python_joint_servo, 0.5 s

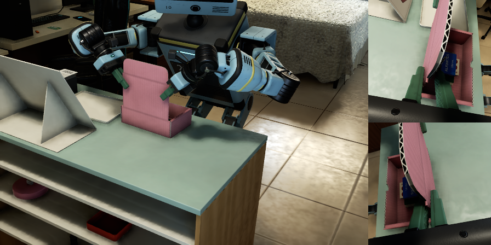R joints 122 31 -65 88 109 -75 -32, 577 -35 154, 1 71 -71, 100 -1 0, 6. L joints 122 41 -64 87 116 -82 -43, 577 130 154, -2 -69 -73, -100 3 0, 19. Torso joints 258. Base. Camera 1739 851 726, -78 -44 -44, -50 86 3
right.servo_j([2.123, 0.535, -1.128, 1.532, 1.907, -1.302, -0.561])
right.gripper.move(0.006)
left.servo_j([2.125, 0.716, -1.116, 1.523, 2.021, -1.424, -0.753])
left.gripper.move(0.019)
torso.move(0.258)
base.move(0.000, 0.000, 0.000)

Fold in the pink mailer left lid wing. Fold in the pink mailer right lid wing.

right.servo_j([2.122, 0.531, -1.134, 1.530, 1.899, -1.298, -0.558])
right.gripper.move(0.000)
left.servo_j([2.117, 0.698, -1.117, 1.500, 2.019, -1.418, -0.758])
left.gripper.move(0.000)
